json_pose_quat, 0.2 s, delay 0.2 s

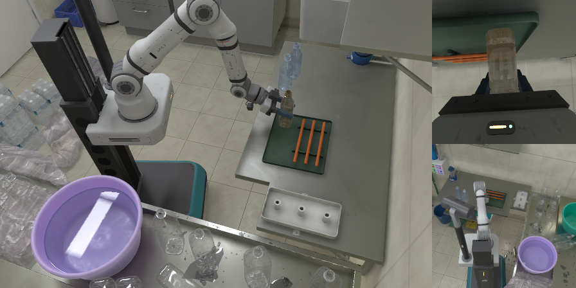R 673 14 849, 89 -17 -43, 19 98 0, 50. Camera 526 -988 1892, -10 62 -78, 99 7 -8
{"arm": {"position": [0.673, 0.014, 0.849], "rotation": [0.530, 0.081, 0.843, -0.051], "gripper": 0.050}}

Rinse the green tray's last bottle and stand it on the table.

{"arm": {"position": [0.658, 0.005, 0.901], "rotation": [0.531, 0.080, 0.842, -0.051], "gripper": 0.046}}
